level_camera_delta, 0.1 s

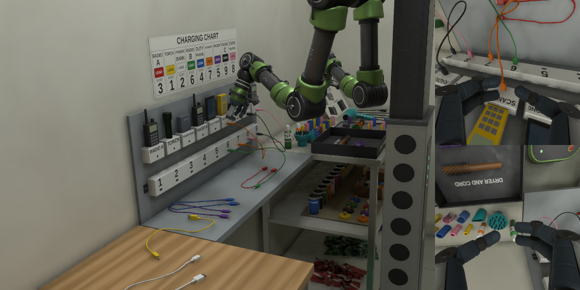R 452 428 2088, -20 97 10, -49 -1 -87, 21, tips 0 -19 129, 12 19 131, -12 19 131. L 50 399 1786, -14 89 43, -57 29 -77, 21, tips 0 19 129, 12 -19 130, -12 -19 131. Base. Camera 646, -2 27 96, 100 6 0

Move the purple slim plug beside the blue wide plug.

R500500499500500500501t500500500i500500500m500500500 L505516446508466504501t500500500i500500500m500500500 B500500500
